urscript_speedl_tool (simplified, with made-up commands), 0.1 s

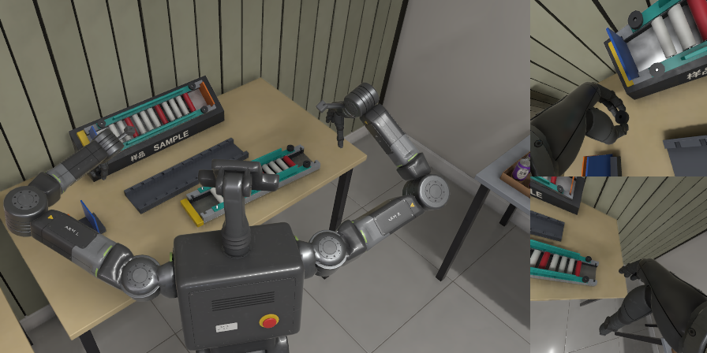R 247 993 1180, 0 100 0, -19 0 98, 96, tips 15 -12 123, 21 106 124, 4 106 125, -13 107 122, -28 104 102. L -493 1161 1139, 0 100 0, 82 1 -57, 18, tips 15 -30 124, 24 -64 125, 6 -62 125, -10 -43 56, -22 -42 51. Base. Camera 1260, 2 71 70, 100 -3 0

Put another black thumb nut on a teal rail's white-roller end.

right: speedl(in_tool([0.000, 0.000, 0.000, 0.00, 0.00, 0.00]), a=5)
right: rq_move(0)
right: set_thumb([0.000, 0.000, 0.000])
right: set_index([0.000, 0.000, 0.000])
right: set_middle([0.000, 0.000, 0.000])
right: set_ring([0.000, 0.000, 0.000])
right: set_little([0.000, 0.000, 0.000])
left: speedl(in_tool([0.147, 0.190, -0.002, -0.01, 0.04, 0.24]), a=5)
left: rq_move(247)
left: set_thumb([0.000, 0.019, 0.010])
left: set_index([0.001, -0.010, 0.000])
left: set_middle([0.001, -0.011, 0.001])
left: set_ring([0.000, 0.000, 0.000])
left: set_little([0.000, 0.000, 0.000])
set_base([0.000, 0.000, 0.00])
